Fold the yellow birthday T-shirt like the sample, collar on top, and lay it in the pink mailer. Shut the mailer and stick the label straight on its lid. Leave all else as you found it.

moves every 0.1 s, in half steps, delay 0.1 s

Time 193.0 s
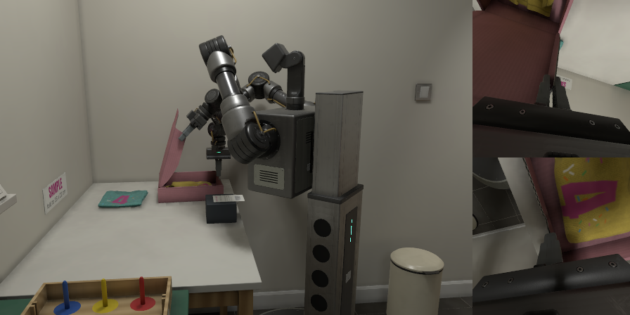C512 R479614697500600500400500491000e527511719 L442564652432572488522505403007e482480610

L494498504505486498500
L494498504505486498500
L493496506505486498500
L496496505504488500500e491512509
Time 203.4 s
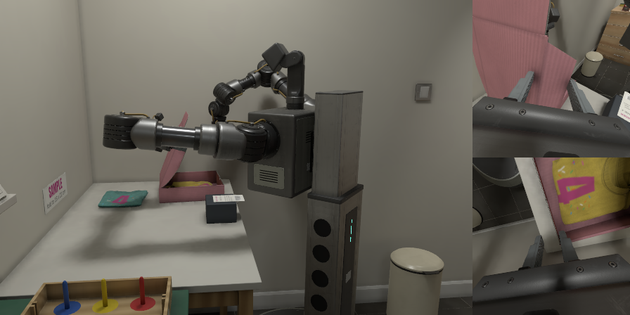C512 R480589703500600500400500491030e538496717 L443570650565536568563525427063e416538537

R501406527e527450468
R497408527499500502500 Le502488501
R477418527500498511500
R455430528500498520500
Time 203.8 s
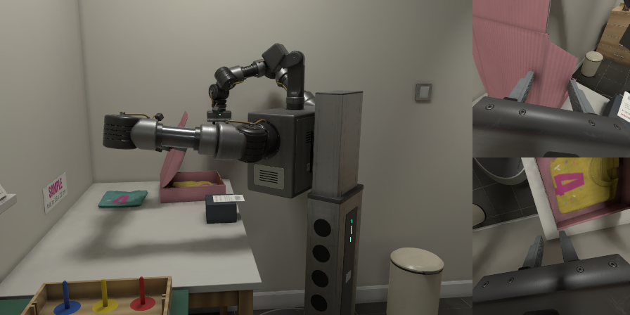C512 R480570708499600500400499491030e544486712 L443570650565535568563525427063e416538537

R443438529501498527500
R438438529500498529500
R440436530499498530500
R439440527500498529500
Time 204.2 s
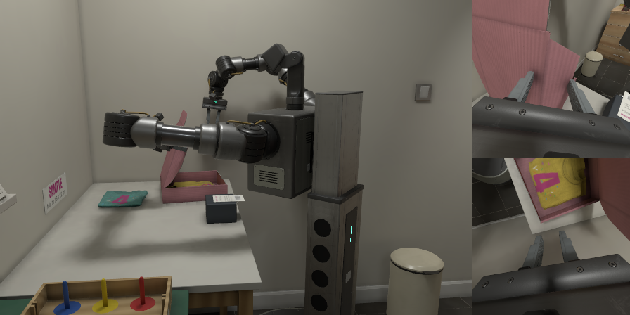C512 R468555714481598499402481489030e547483711 L443570650565536568563525427063e416537537

R435460521500498524500
R427482515501498518500
R424496512500500515500
R425496510500500515500
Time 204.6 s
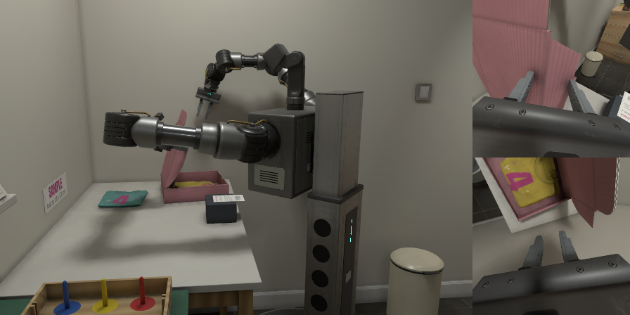C512 R457548718467594499406467488030e544485711 L444570650564536568563525427063e416537537

R427494511502498516500 L500500500
R431496511502498514500
R447512507500500509500
R467528500
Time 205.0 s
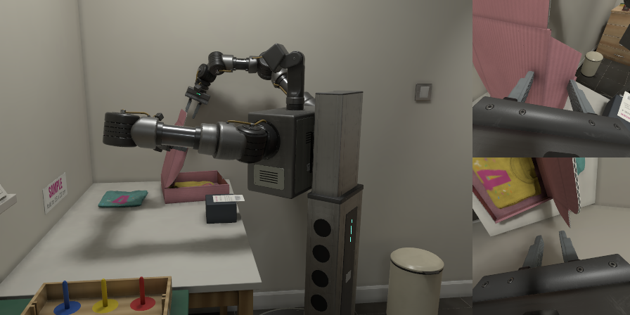C512 R442547720458591499410458487030e536489708 L443570650565536568563525427063e416537537

R487524501499500502500
hold
hold
hold
